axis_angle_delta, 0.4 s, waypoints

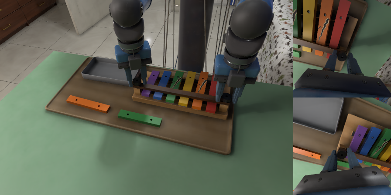R 474 -197 85, 0 0 -100, -31 95 0, 33. L 526 65 85, 0 0 -100, 7 100 0, 33. Base. Camera 938 -67 515, -67 -15 -73, -14 99 -8

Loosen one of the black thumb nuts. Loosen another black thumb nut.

right position: 0.0 0.0 0.0; rotation: 0.00 0.00 -1.00 54.9
left position: -0.1 0.0 0.0; rotation: 0.00 0.00 -1.00 54.5
base: 0.0 0.0 0.0
